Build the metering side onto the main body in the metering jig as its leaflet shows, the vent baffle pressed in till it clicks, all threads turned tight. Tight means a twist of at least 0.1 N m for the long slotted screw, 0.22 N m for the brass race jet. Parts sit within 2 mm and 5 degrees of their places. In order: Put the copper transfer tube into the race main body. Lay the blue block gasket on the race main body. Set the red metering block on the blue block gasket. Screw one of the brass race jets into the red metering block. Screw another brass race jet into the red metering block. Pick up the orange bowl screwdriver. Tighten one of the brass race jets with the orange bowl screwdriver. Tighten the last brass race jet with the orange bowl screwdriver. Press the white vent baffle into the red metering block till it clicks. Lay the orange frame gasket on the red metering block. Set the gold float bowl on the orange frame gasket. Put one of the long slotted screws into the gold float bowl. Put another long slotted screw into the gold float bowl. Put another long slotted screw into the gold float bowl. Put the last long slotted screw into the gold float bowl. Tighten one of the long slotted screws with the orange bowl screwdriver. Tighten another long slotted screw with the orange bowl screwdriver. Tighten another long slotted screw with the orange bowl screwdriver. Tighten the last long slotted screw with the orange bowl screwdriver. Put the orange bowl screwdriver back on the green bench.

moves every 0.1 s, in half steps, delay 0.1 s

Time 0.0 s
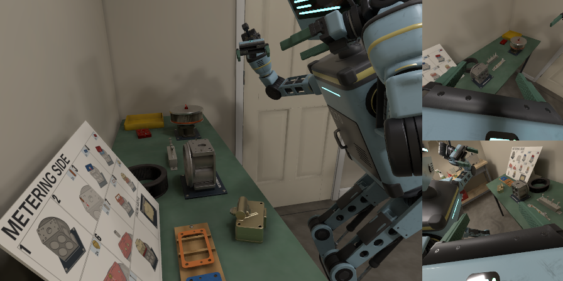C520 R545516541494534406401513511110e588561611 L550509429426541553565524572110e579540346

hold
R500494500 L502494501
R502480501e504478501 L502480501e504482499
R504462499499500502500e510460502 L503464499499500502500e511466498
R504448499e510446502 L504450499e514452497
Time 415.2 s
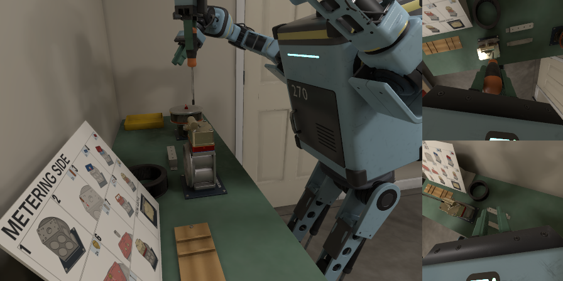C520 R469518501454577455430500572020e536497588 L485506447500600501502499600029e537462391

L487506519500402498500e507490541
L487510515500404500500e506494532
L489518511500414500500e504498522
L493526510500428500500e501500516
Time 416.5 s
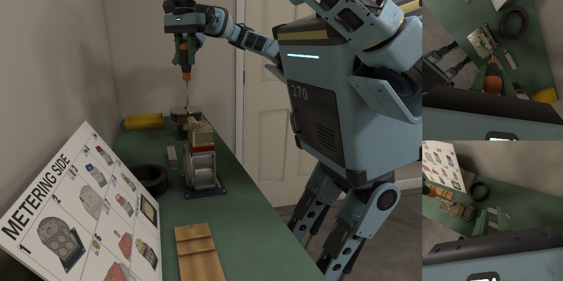C520 R469518501454576455430500572020e536497588 L481516452499600501417499556029e538461399

hold
hold
L500500500498550498500
L500500500498600498500
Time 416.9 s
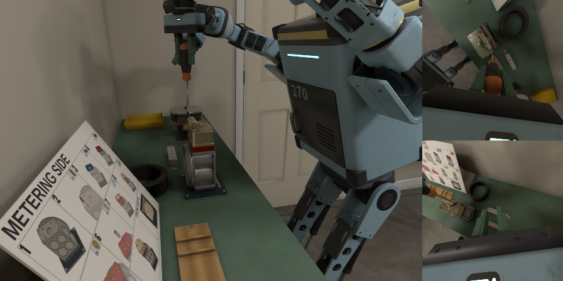C520 R469518501454576455430500572020e536497588 L481516452499600500419499559029e537462398

L500500498500616500500
L502500496500618500500
L504500496500618500500e489516483
L504500498500618500500
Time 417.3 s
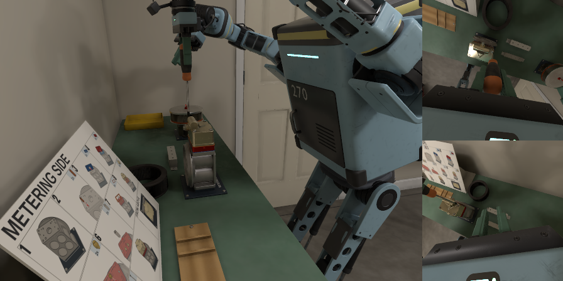C520 R469518501454577455430500572020e536497588 L481517451501600500493500600029e533467395

L502500498502618502500
L500502498502618500500
L500500498500616500500
L502500500500616500500e490518493
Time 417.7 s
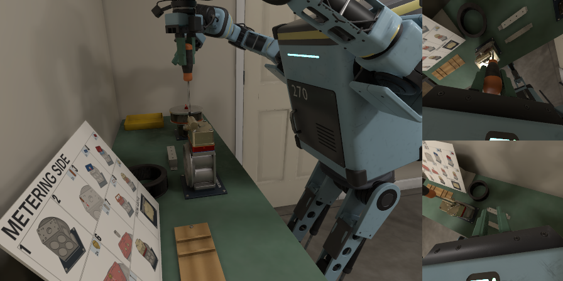C520 R469518501454577455430500572020e536497588 L482517451501600500573499568029e530472392

L504500500500618500500
L504500500500610500500
L500500500500568500500
L500504498500524500500
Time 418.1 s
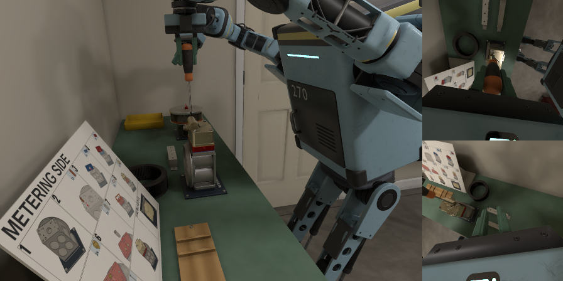C520 R469518501454576455430500572020e536497588 L482517451501600500600499494029e528475391

L500502500
hold
L500500500500500500500
hold
L500500500
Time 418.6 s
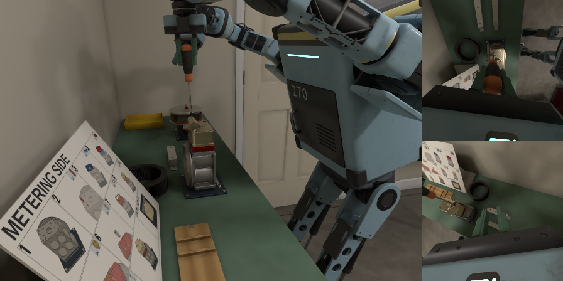C520 R469518501454576455430500572020e536497588 L482517451501600500599499489029e528475391

L498500502500502500500
L496502502500504500500
L496504502
L498506502
L500506500
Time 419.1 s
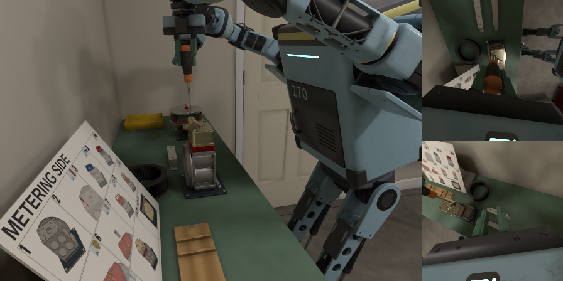C520 R469518501454577455430500572020e536497588 L481518451501600500599499487029e528476391

L500506500
L500506500
L500508500
L500506500
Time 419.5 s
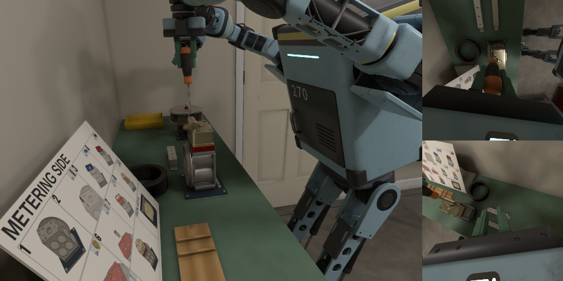C520 R469518501454576455430500572020e536497588 L481519451501600500599499487029e527476391

L500500500
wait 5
L500502500
L500504500
L496504498
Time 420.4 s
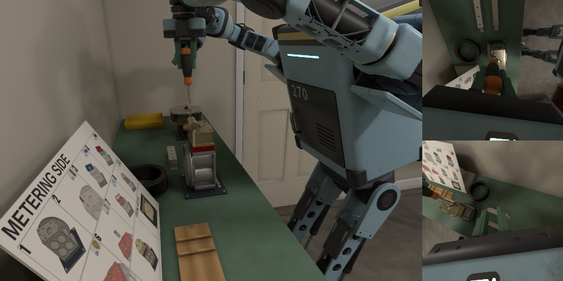C520 R469518501454576455430500572020e536497588 L482520451501600500599499487029e527476391

L490504497
L488504499
L488504501
L490504501
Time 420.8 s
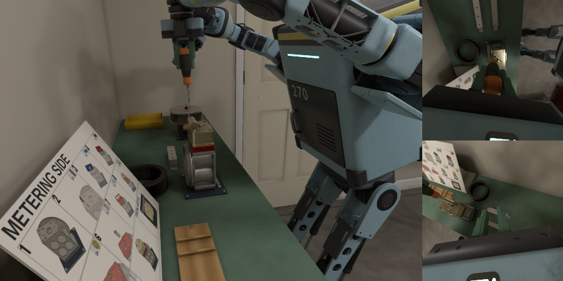C520 R469518501454576455430500572020e536497588 L480519451503600500599497487029e527477392

hold
L500506498500506506500
L504506498502514506500
L504508498500524504500
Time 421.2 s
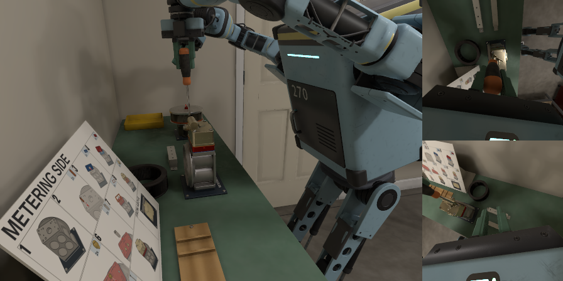C520 R469518501454576455430500572020e536497588 L481520451501600500598499483029e527477391

L500508500500530502500
L498508500500520500500
hold
hold
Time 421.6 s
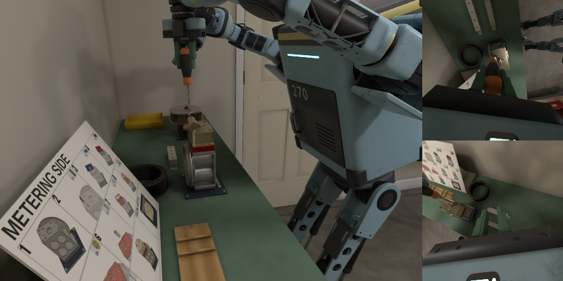C520 R469518501454577455430500572020e536497588 L481520451501600500595500469029e527478390

hold
L498500500
L500494500500498500500
L504492498500482500500
L508494499500466500500
L506498498500474500500
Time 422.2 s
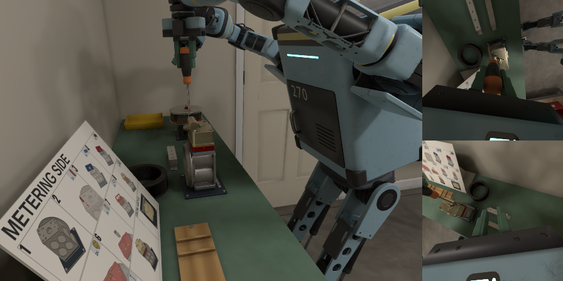C520 R469518501454577455430500572020e536497588 L481519451501600500598500478029e527477390

L502502500
L500502500
hold
hold
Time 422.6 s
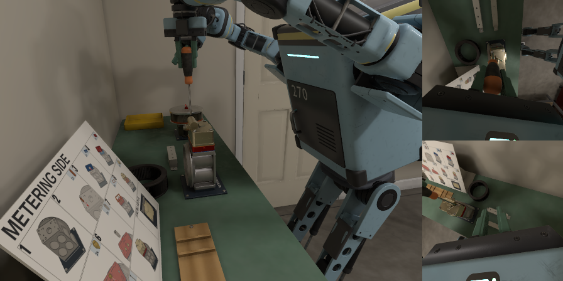C520 R469518501454576455430500572020e536497588 L482519451500600500599500486029e527476390

hold
L500502500500506500500
L498504500500510500500
L496506500500508500500
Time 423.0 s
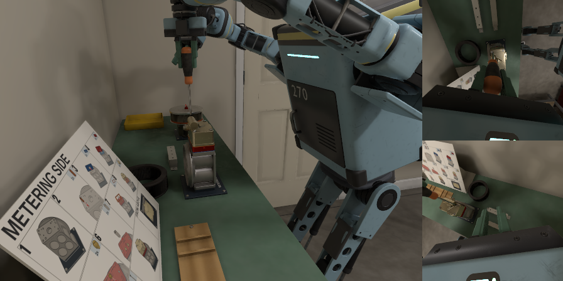C520 R469518501454576455430500572020e536497588 L482519451500600500598500482029e527477390

L498506500
L496504502
L492504501
L488504503
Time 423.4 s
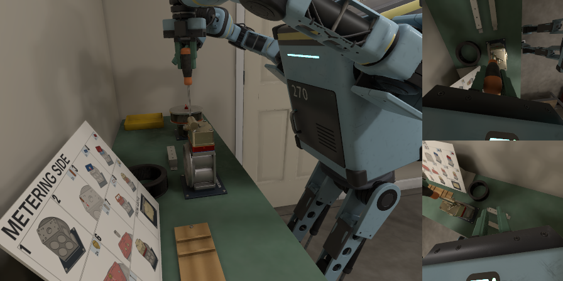C520 R469518501454576455430500572020e536497588 L481520451501600500598499480029e527477391

L486504503
hold
hold
L500506500500506504500
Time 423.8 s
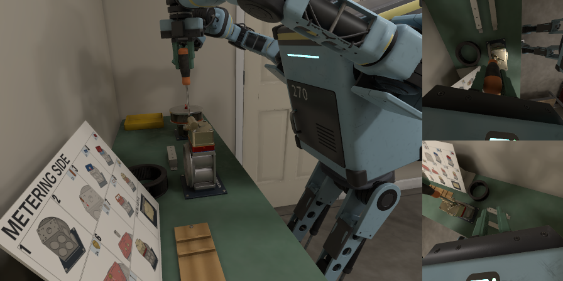C520 R469518501454576455430500572020e536497588 L480520451502600500598498480029e527478392

L506506498500512504500
L506508498500524502500
L502508500500530500500
L500508500500520500500
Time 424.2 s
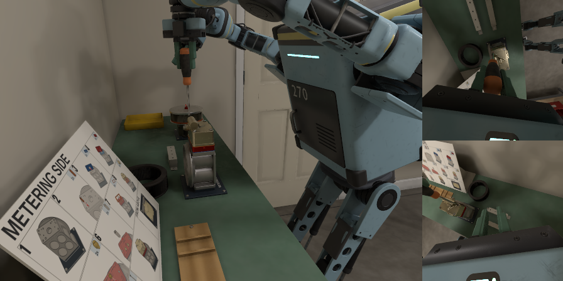C520 R469518501454576455430500572020e536497588 L481520451500600500594500465029e527478390

L500508500500508498500
hold
hold
L500500500
L502492500500496500500
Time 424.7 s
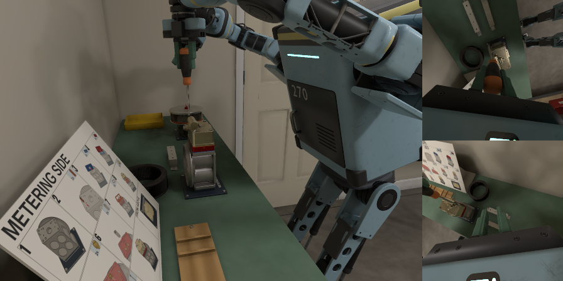C520 R469519501454577455430500572020e536497588 L481520451500600500593500462029e526478390

L506492498500474500500
L508494499500454500500
L506500498500464498500
L502502498
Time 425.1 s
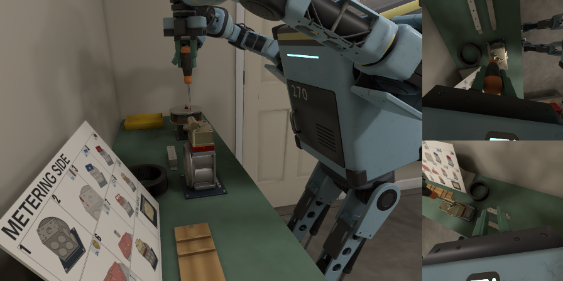C520 R469518501454576455430500572020e536497588 L482518451500600500599500483029e527477390

L500504500500498500500
hold
hold
hold
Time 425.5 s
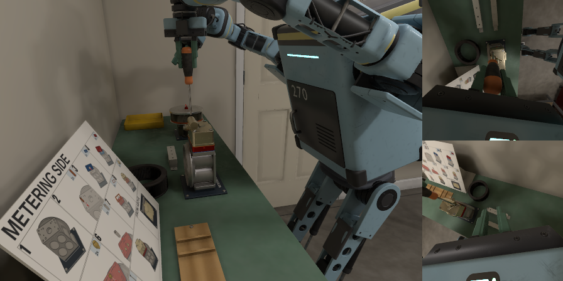C520 R469518501454576455430500572020e536497588 L482519451500600500599500486029e527477389

L498500500500490500500
L494504502500482500500
L496506502500488500500e502494504
L498506500500496500500
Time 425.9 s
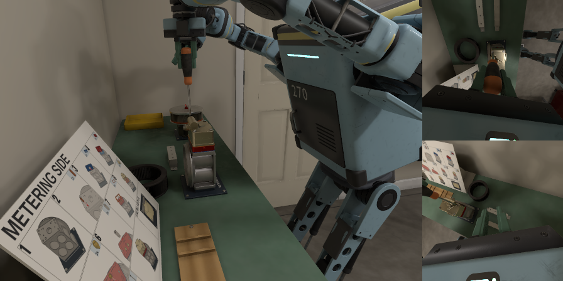C520 R469518501454577455430500572020e536497588 L482520451501600500600499494029e527476390

L496504500
L490504499
L486504501
L484504501
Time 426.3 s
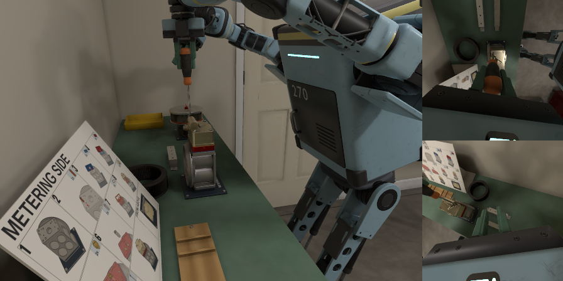C520 R469518501454576455430500572020e536497588 L480520451502600500600498494029e527477392

hold
hold
L502506500500506504500
L508506499500512504500
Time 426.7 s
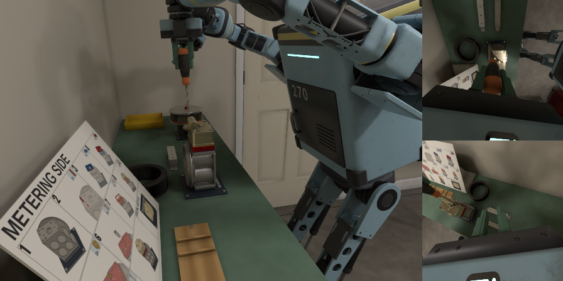C520 R469518501454576455430500572020e536497588 L480520451501600500600499493029e527477392

L506508498500524502500
L502508500500530500500
L500508500498522498500
hold
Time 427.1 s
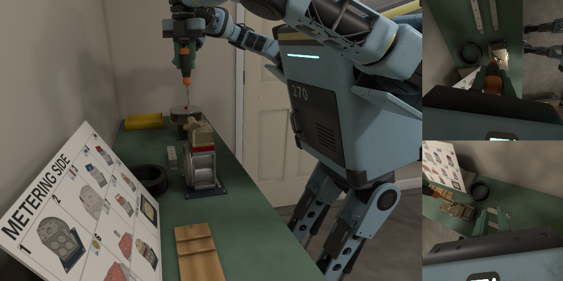C520 R469519501454577455430500572020e536497588 L481520451500600500597500476029e527477391

hold
hold
L502500498
L502492498500498498500
L506486498500488498500
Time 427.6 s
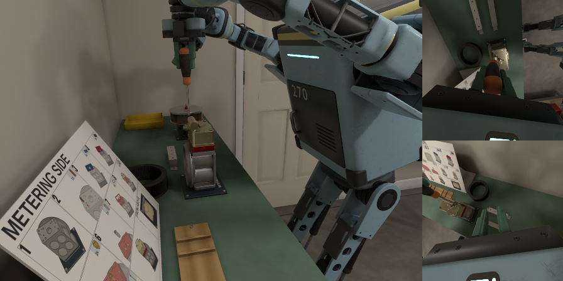C520 R469519501454577455430500572020e536497588 L481519451501600500597499476029e527477391

L508484499500480500500
L506492498500486500500
L502500500
L500504500
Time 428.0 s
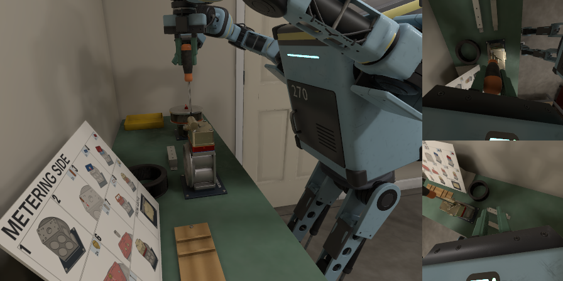C520 R469518501454576455430500572020e536497588 L482517451501600500599499485029e528476390

hold
hold
hold
L498498500500534500500
L496498498500570502500
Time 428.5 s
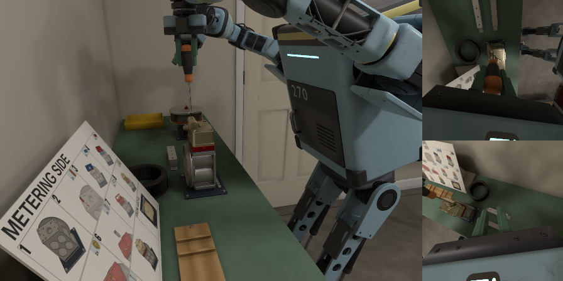C520 R469518501454576455430500572020e536497588 L482517451501600500598499482029e527476390

L496498498500584502500
L498498498500578500500
L500502500500548500500
hold
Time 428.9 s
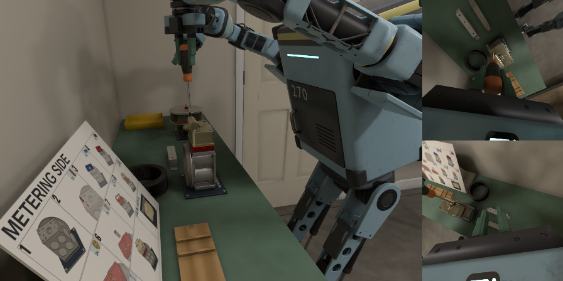C520 R469518501454576455430500572020e536497588 L481517451501600500573500432029e526479390

L500502500
hold
hold
hold
L500500500500452498500e506488502
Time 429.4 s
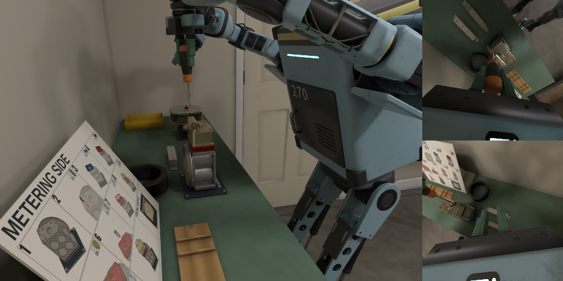C520 R469518501454576455430500572020e536497588 L481518451500600500571500430029e526479390

L500498500500404498500
L500496502500386500500
L500500500498384500500
L500500500500384500500
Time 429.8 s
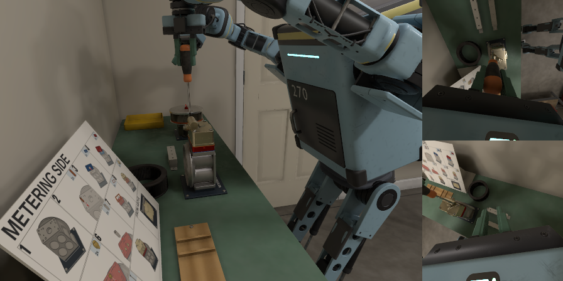C520 R469518501454576455430500572020e536497588 L481517451501600500600499501029e528475391

L500498502500384500500e514476507
L500498502500384500500
L500498504500384500500
L500500504500384498500
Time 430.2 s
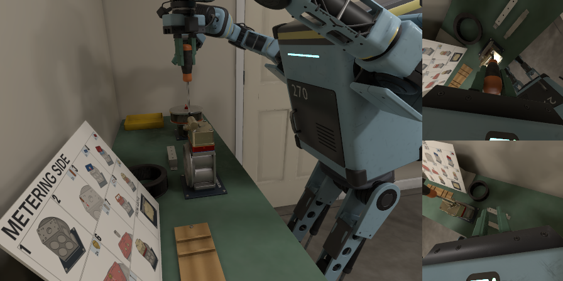C520 R469518501454576455430500572020e536497588 L481517451500600500563500577029e530471392

L500498502500384498500
L500498502500384500500e515476513
L500500504500384500500
L500498504500384500500
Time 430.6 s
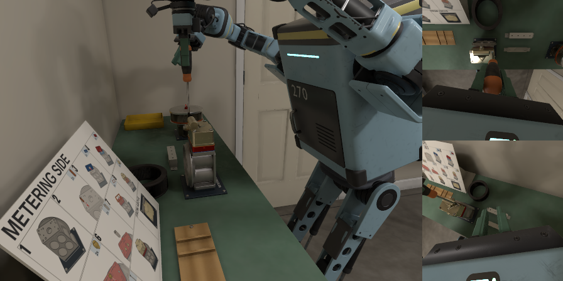C520 R469519501454577455430500572020e536497588 L481517452500600500481500598029e533467395

L500498504500392500500
L500502502500432500500
L500504500
L500502500500496498500
